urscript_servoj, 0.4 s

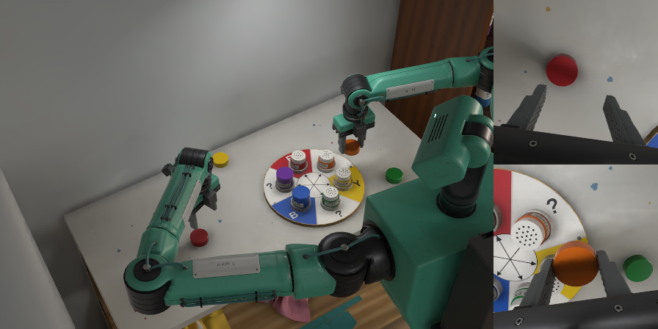R joints 95 25 -96 102 -86 85 -104, 551 -49 105, 0 0 -100, 0 -100 0, 50. L joints 95 77 -98 113 90 -87 67, 495 431 91, 0 -1 -100, 51 -86 1, 70. Torso joints 573. Base. Camera -598 686 1465, 65 -23 -73, -38 -92 -4
servoj([1.6620, 0.4437, -1.6793, 1.7772, -1.5055, 1.4828, -1.8166]) # right
rq_move(139) # right
servoj([1.6654, 1.3366, -1.7103, 1.9721, 1.5768, -1.5107, 1.1658]) # left
rq_move(93) # left
set_torso([0.573])
set_base([0.000, 0.000, 0.0000])

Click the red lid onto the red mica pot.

servoj([1.6465, 0.2790, -1.6662, 1.5828, -1.5057, 1.4885, -1.8372]) # right
rq_move(166) # right
servoj([1.6416, 1.3810, -1.7134, 1.9577, 1.5569, -1.4928, 1.1087]) # left
set_base([0.000, 0.000, 0.0005])
